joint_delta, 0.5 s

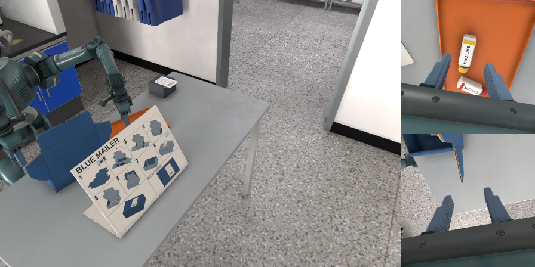R joints 121 11 -116 34 -56 107 -71, 584 -184 256, -5 1 -100, 100 3 -5, 51. L joints 118 38 -122 74 -65 84 -85, 550 280 109, 0 0 -100, -91 41 0, 55. Torso joints 252. Base. Camera 1485 -365 964, -46 60 -66, 79 61 0

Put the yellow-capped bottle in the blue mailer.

R501501500502500500501500 L452508490504473454507500 B500500500
